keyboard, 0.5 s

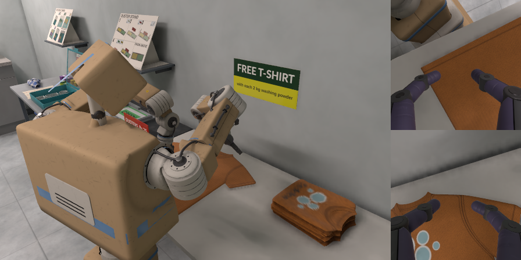R 143 657 1157, 47 76 45, 44 24 -86, 45, tips 0 -31 146, 0 31 146. L -164 664 952, -19 97 -15, -34 8 94, 44, tips 0 31 146, 0 -30 147. Base. Camera 1579, -2 44 90, 100 5 0

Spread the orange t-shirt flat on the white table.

R> a3 f25 w32 k3 q12 l8 L> d1 f20 s13 i1 q13 j3
